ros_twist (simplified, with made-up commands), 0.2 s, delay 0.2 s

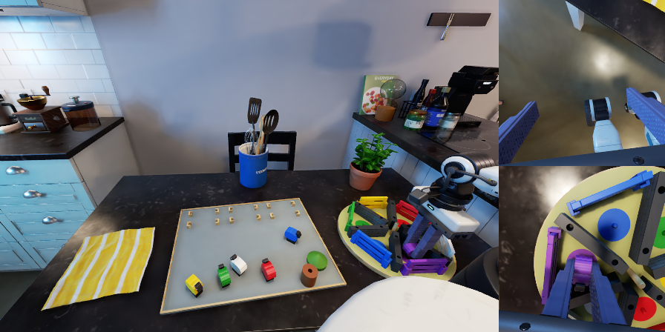R 102 -628 50, 0 0 -100, 77 -64 0, 21. L 396 194 200, 0 0 -100, 0 -100 0, 128. Base. Head -42 31. Camera 137 -60 525, 64 -57 -51, -67 -74 0

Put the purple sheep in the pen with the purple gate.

right_twist: {linear: {x: 0.000, y: 0.000, z: -0.001}, angular: {x: 0.00, y: 0.00, z: 0.00}}
right_gripper: {position: 0.000}
left_twist: {linear: {x: 0.000, y: 0.000, z: 0.000}, angular: {x: 0.00, y: 0.00, z: 0.00}}
left_gripper: {position: 0.128}
cmd_vel: {linear: {x: 0.000, y: 0.000}, angular: {z: 0.00}}
head: {pan: 0.00, tilt: 0.00}
